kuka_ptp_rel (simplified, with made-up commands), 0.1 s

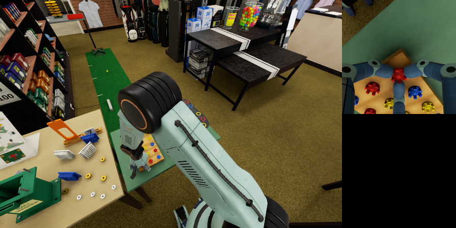R joints -34 43 113 -13 18 12, 345 253 18, -1 -1 -100, 83 56 -1, 18, tips 0 -18 131, 15 8 131, -14 8 131. Torso joints 285. Base. Camera 45 184 773, 62 -22 -76, -34 -94 0

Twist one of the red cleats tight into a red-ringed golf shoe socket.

PTP_REL {A1 -0.10, A2 -1.35, A3 0.42, A4 0.46, A5 0.91, A6 -4.16}
GRIP(3.9)
